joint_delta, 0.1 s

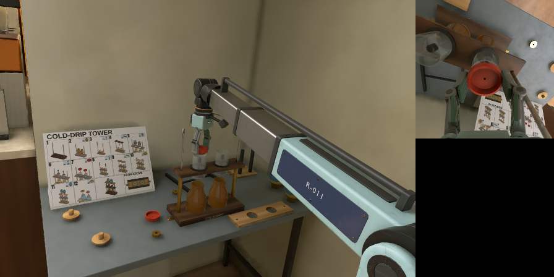R joints 5 98 165 165 0 -98 -30, 828 -73 1041, 0 0 -100, -42 91 0, 54. Torso joints 673. Camera -78 466 1433, 81 -50 -32, -50 -86 9

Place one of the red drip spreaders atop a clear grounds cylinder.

R499497500500500503501489
